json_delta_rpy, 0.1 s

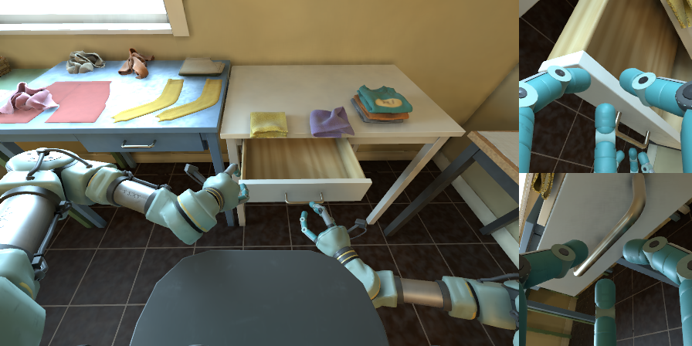R 446 -167 719, 93 35 -12, -11 -4 -99, 33, tips 0 -24 146, 21 12 147, -21 12 147. L 472 66 833, 79 -24 -57, 55 -16 82, 27, tips 0 21 146, 19 -11 146, -19 -11 147. Base. Head 0 49. Camera 102 -1 1295, 66 0 -75, 0 -100 0

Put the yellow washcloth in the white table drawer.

{"right": {"position": {"x": 0.1, "y": -5.2, "z": 13.9}, "rotation": {"roll": -0.6, "pitch": 1.5, "yaw": -0.5}}}
